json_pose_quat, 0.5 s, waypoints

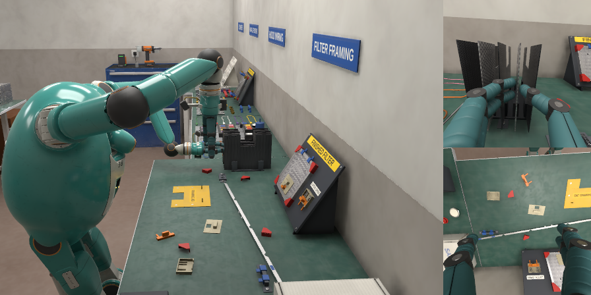R 448 -236 322, 0 0 -100, 0 100 0, 126, tips 0 -75 146, 12 74 147, -12 74 147. L 530 421 99, 100 -1 -2, -1 -100 0, 6, tips 0 12 146, 12 -11 146, -12 -11 146. Base. Camera 410 -1377 676, 6 95 -30, 100 -6 0
{"right": {"position": [0.448, -0.236, 0.322], "rotation": [0.000, 0.001, -1.000, 0.001], "gripper": 0.126, "thumb": [0.000, -0.075, 0.146], "index": [0.012, 0.074, 0.147], "middle": [-0.012, 0.074, 0.147]}, "left": {"position": [0.530, 0.421, 0.099], "rotation": [0.001, 0.713, -0.003, 0.701], "gripper": 0.006, "thumb": [0.000, 0.012, 0.146], "index": [0.012, -0.011, 0.146], "middle": [-0.012, -0.011, 0.146]}, "base": [0.000, 0.000, 0.000]}

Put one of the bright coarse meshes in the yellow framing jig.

{"right": {"position": [0.448, -0.237, 0.322]}, "left": {"position": [0.531, 0.421, 0.099], "rotation": [0.004, 0.712, -0.007, 0.702], "gripper": 0.000, "thumb": [0.000, 0.006, 0.146], "index": [0.012, -0.005, 0.146], "middle": [-0.012, -0.005, 0.146]}}
